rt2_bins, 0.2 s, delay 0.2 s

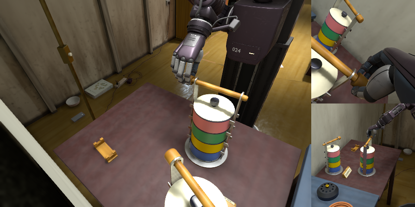R 512 -27 276, 9 1 -100, 99 5 9, 20, tips 13 22 105, 18 55 105, 3 55 106, -10 50 102, -23 52 92. Base. Camera 882 184 564, -54 -51 -67, -64 77 -7

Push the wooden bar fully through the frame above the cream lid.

0 128 130 128 127 122 128 239 128 128 128 128 128 128 128 128 128 128 128 128 128 128 128 128 128 128
